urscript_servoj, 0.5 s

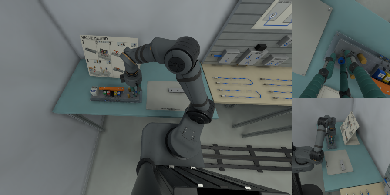R joints 31 -93 30 92 -19 68 -27, 379 264 51, 0 0 -100, -94 34 0, 28. Torso joints 682. Base. Camera 6 172 645, 49 2 -87, 4 -100 0
servoj([0.5375, -1.6153, 0.5162, 1.6058, -0.3231, 1.1931, -0.4773])
rq_move(199)
set_torso([0.682])
set_base([0.000, 0.000, 0.0000])

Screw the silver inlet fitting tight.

servoj([0.5310, -1.6121, 0.5175, 1.6030, -0.3313, 1.2028, -0.4770])
rq_move(255)
